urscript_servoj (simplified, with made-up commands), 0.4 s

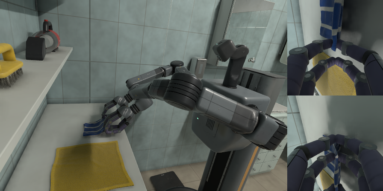R joints 56 108 -68 128 -120 31 43, 579 -403 910, 77 2 -63, -63 3 -77, 0, tips 22 -5 177, 22 7 177, -22 11 176, -22 -8 177. L joints 112 -11 -111 88 -118 75 -71, 579 -245 911, 77 -2 -64, -64 -2 -77, 0, tips 22 7 176, 22 -12 177, -22 -5 177, -22 7 177. Torso joints 550. Camera 690 588 1445, -32 -88 -35, -95 30 11
right: servoj([0.9763, 1.8873, -1.1795, 2.2299, -2.0910, 0.5350, 0.7572])
right: rq_move(255)
right: set_thumb([0.022, -0.005, 0.177])
right: set_index([0.022, 0.007, 0.177])
right: set_middle([-0.022, 0.011, 0.176])
right: set_ring([-0.022, -0.008, 0.177])
left: servoj([1.9610, -0.1939, -1.9298, 1.5407, -2.0673, 1.3083, -1.2323])
left: rq_move(255)
left: set_thumb([0.022, 0.007, 0.176])
left: set_index([0.022, -0.012, 0.177])
left: set_middle([-0.022, -0.005, 0.177])
left: set_ring([-0.022, 0.007, 0.177])
set_torso([0.550])

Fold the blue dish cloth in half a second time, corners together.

right: servoj([0.9709, 2.0020, -1.2558, 2.3124, -2.1929, 0.4336, 0.8426])
right: set_thumb([0.022, 0.023, 0.161])
right: set_index([0.022, -0.032, 0.152])
right: set_middle([-0.022, -0.027, 0.154])
right: set_ring([-0.022, 0.029, 0.154])
left: servoj([1.9586, -0.2569, -1.9299, 1.5788, -2.0825, 1.3691, -1.1380])
left: set_thumb([0.022, -0.019, 0.161])
left: set_index([0.022, 0.026, 0.155])
left: set_middle([-0.022, 0.033, 0.152])
left: set_ring([-0.022, -0.031, 0.153])
